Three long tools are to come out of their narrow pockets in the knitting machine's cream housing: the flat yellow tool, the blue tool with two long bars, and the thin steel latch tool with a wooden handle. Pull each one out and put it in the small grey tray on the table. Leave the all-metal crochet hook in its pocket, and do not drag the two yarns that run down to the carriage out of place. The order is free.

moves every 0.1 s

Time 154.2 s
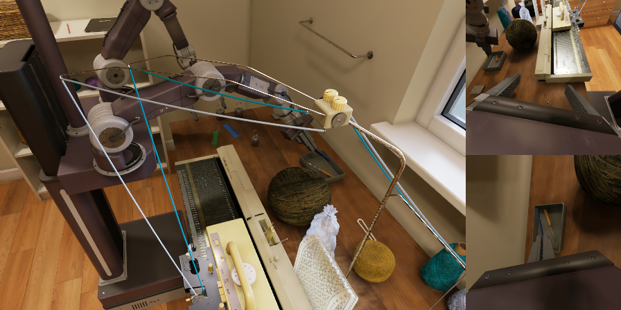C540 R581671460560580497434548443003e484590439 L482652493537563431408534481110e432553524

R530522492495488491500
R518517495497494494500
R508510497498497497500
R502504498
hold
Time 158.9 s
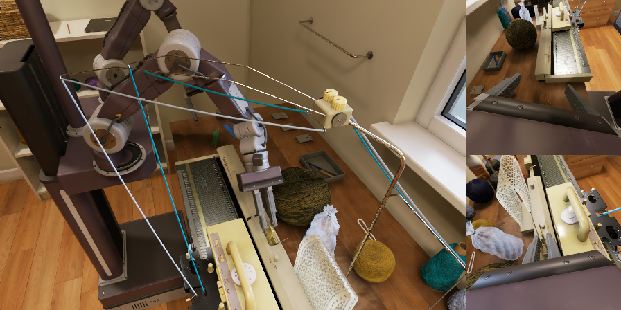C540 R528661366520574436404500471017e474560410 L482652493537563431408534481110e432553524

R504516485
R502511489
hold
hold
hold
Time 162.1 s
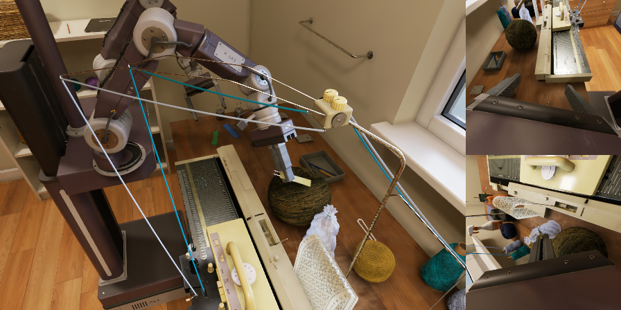C540 R542636388534580451445559559003e462550414 L482652493537563431408534481110e432553524

R526505539519521483500
R529509543521521484500
R530515548523520485500
R531519551524519486500
R530522551524519487500
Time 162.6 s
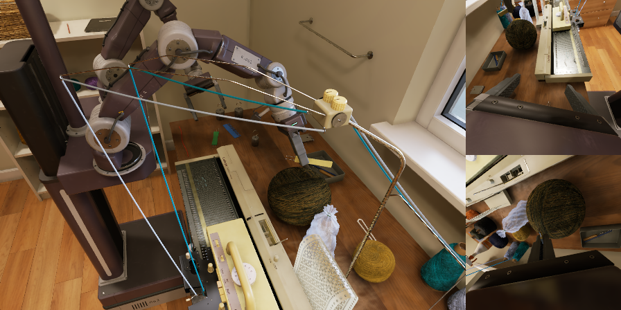C540 R558643412541586469490538592003e471558420 L482652493537563431408534481110e432553524

R529523551524520487500
R527523549524520487500
R526522547524520488500
R524522544524521488500
R524521541524521489500
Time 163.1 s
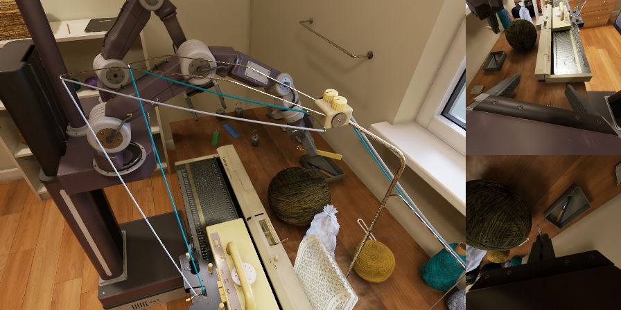C540 R572656438552585488532493594003e480572428 L482652493537563431408534481110e432553524

R523520538524521489500
R522520535524521490500
R521521534525521491500
R520522533525520491500
R519524528522518492500
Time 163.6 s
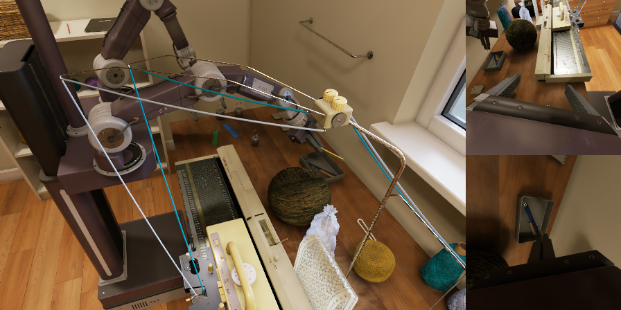C540 R584667457563577502560450563003e486588434 L482652493537563431408534481110e432553524

R516525523519516494500
R512524515514511496500
R507520508508506497500
R503511502503502498500
R500503500
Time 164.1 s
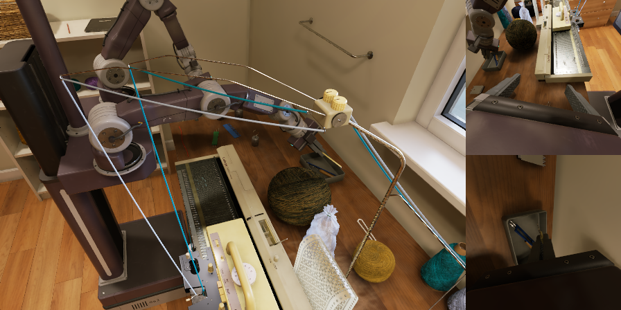C540 R589677463568573505564437543003e488604437 L482652493537563431408534481110e432553524

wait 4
R499499498
hold
hold
hold
R500507499
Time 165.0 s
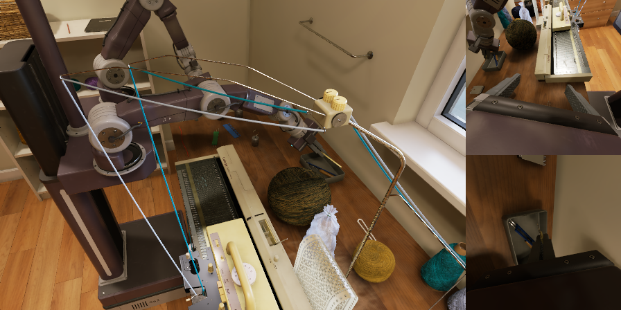C540 R589677462568573505564437544003e488604436 L482652493537563431408534481110e432553524

R502514500
R502518500
R502518499
R501516499
R499513499
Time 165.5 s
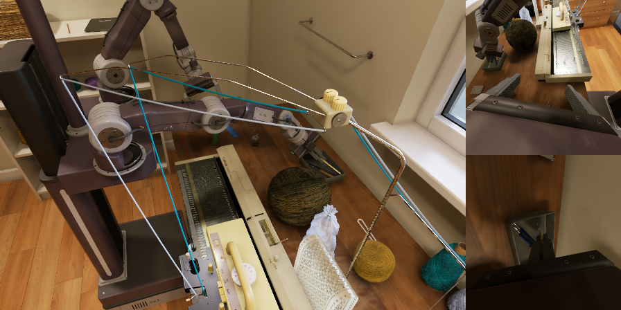C540 R591687462568573505564437544003e487618436 L482652493537563431408534481110e432553524

R498507500
hold
hold
hold
R499498499500500500514
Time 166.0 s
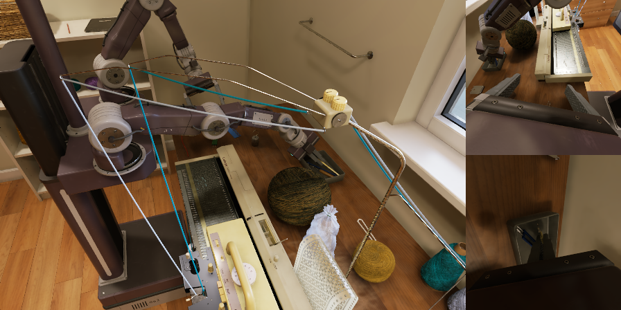C540 R591689462568573505564437544003e487622436 L482652493537563431408534481110e432553524

hold
hold
hold
hold
hold
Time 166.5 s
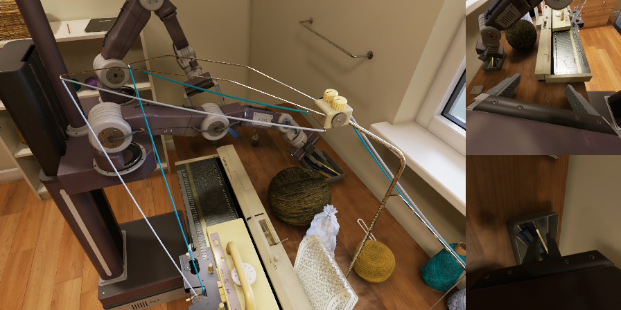C540 R591688462568573505564437544017e487622436 L482652493537563431408534481110e432553524

hold
R496494497
R491488495
R486482494
R482478492
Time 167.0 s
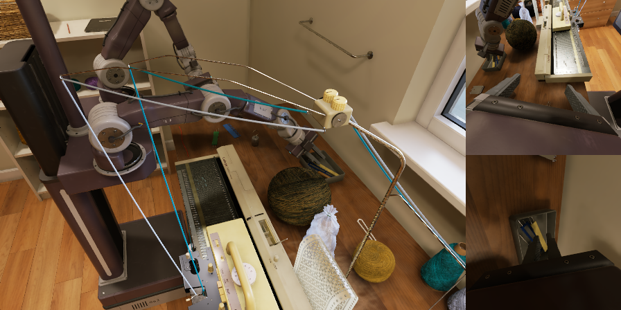C540 R587683461568573506564437544017e488606436 L482652493537563431408534481110e432553524

R485483493
R491493496
hold
hold
R494482501500500500540
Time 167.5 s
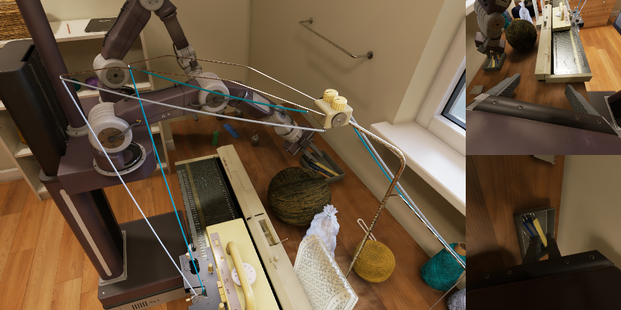C540 R584680459568573505564437544017e487597436 L482652493537563431408534481110e432553524

R488464502500500500540
R485455502500500500540
R485456501500500500540
R487461501500500501540
R489468501500500501536
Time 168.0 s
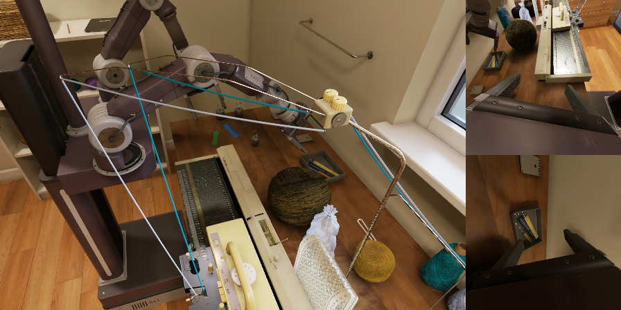C540 R578658461568573506564437544109e481578435 L482652493537563431408534481110e432553524

R492476501
R494482501
R496490500
hold
hold
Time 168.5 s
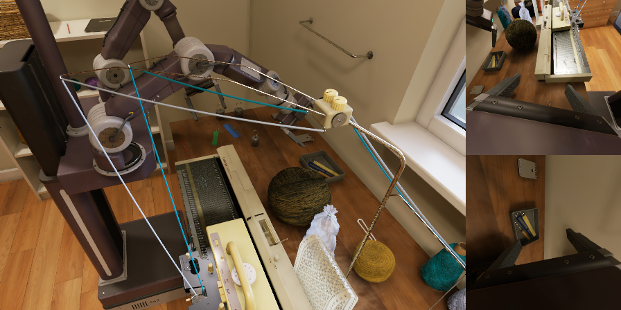C540 R576652461568573506564437544110e478572434 L482652493537563431408534481110e432553524

hold
hold
hold
hold
hold
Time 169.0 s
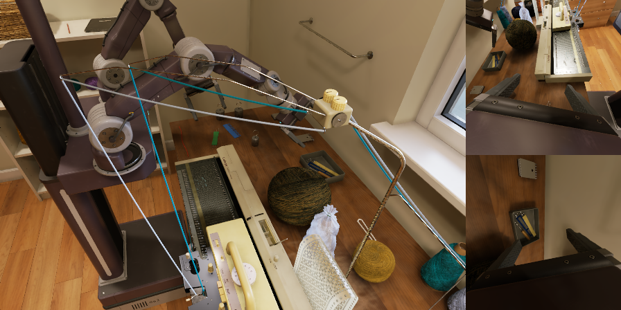C540 R576652461568573506564437544110e478572434 L482652493537563431408534481110e432553524

hold
hold
hold
hold
hold
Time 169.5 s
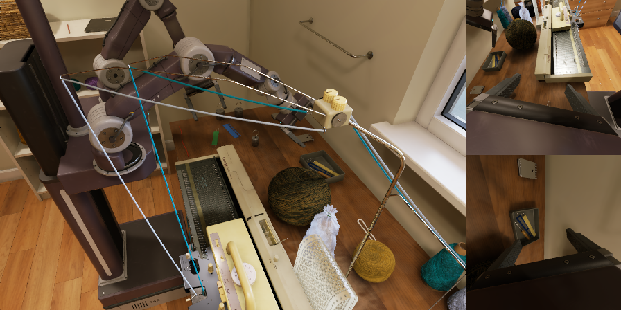C540 R576652461568573506564437544110e478572434 L482652493537563431408534481110e432553524

done
